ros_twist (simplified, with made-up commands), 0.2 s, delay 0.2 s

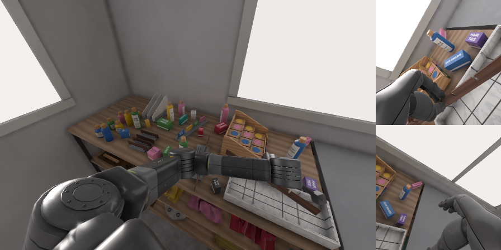R 572 -166 447, 0 0 -100, 100 0 0, 96, tips 15 -12 123, 21 106 124, 4 106 125, -13 107 122, -28 104 102. L 519 52 139, 10 26 -96, -100 2 -9, 0, tips 15 -38 124, 25 -50 126, 5 -53 125, -10 -43 56, -22 -42 51. Base. Head 42 36. Camera 66 58 641, 59 54 -60, 67 -74 -1

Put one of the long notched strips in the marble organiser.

right_twist: {linear: {x: 0.000, y: -0.004, z: 0.000}, angular: {x: 0.01, y: 0.00, z: 0.00}}
right_gripper: {position: 0.096}
right_thumb: {thumb_x: 0.000, thumb_y: 0.000, thumb_z: 0.000}
right_index: {index_x: 0.000, index_y: 0.000, index_z: 0.000}
right_middle: {middle_x: 0.000, middle_y: 0.000, middle_z: 0.000}
right_ring: {ring_x: 0.000, ring_y: 0.000, ring_z: 0.000}
right_little: {little_x: 0.000, little_y: 0.000, little_z: 0.000}
left_twist: {linear: {x: 0.008, y: -0.072, z: -0.099}, angular: {x: 0.02, y: 0.00, z: 0.33}}
left_gripper: {position: 0.000}
left_thumb: {thumb_x: 0.000, thumb_y: 0.000, thumb_z: 0.000}
left_index: {index_x: 0.000, index_y: 0.000, index_z: 0.000}
left_middle: {middle_x: 0.000, middle_y: 0.000, middle_z: 0.000}
left_ring: {ring_x: 0.000, ring_y: 0.000, ring_z: 0.000}
left_little: {little_x: 0.000, little_y: 0.000, little_z: 0.000}
cmd_vel: {linear: {x: 0.000, y: 0.000}, angular: {z: 0.00}}
head: {pan: 0.00, tilt: 0.00}
